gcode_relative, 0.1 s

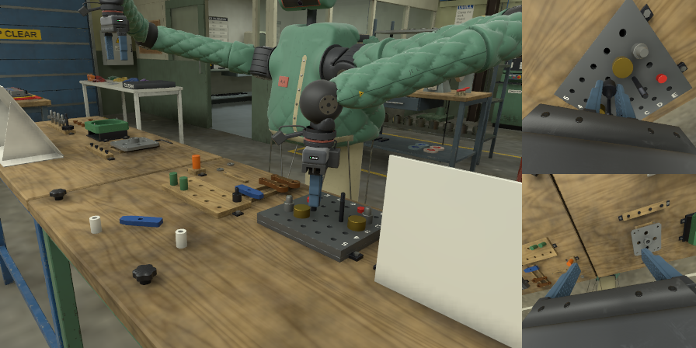R 736 -227 363, 0 0 -100, 0 -100 0, 110. L 624 564 79, 0 -1 -100, -84 -55 0, 23. Base. Camera 1212 1076 382, -61 -73 -31, -77 64 1

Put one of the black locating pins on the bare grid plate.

T1 G91 G1 X0.6 Y-0.7 Z-0.5
T2 G91 G1 X-0.4 Y-0.1 Z-4.8 A0.0 B0.0 C0.0 S0.0
